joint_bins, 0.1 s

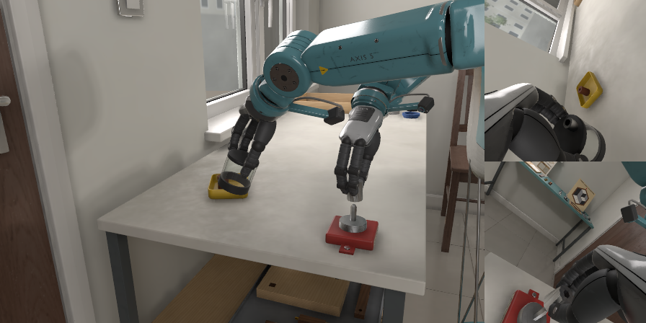R joints 58 5 -64 102 28 -71 25, 473 128 98, 11 14 -98, 61 77 17, 15, tips 15 31 124, 21 63 125, 4 60 126. L joints 98 33 -97 73 115 -35 -60, 663 104 143, 36 -9 -93, -18 97 -16, 49, tips 15 -14 124, 21 -79 125, 5 -78 125. Torso joints 228. Base. Camera 659 758 350, 1 -95 -30, -100 1 -4

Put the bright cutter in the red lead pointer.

128 129 128 126 132 132 123 1 128 128 128 128 128 128 128 128 128 128 128 128 128 128 128 128 90 128 128 128 128 128 128 128 128 128 128 128 128 128
